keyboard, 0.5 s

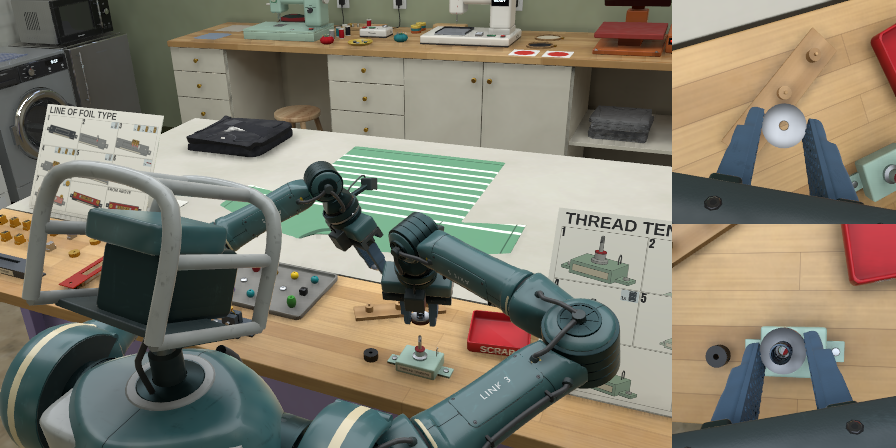R 107 665 1006, 8 92 37, 97 1 -23, 32. L 42 650 1174, 44 89 11, 51 -15 -85, 32. Base. Camera 764, -2 43 90, 100 6 0

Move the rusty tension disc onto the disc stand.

R> d18 f17 w94 e8 x5 L> a73 r46 s6 k16 q10 l6 x6
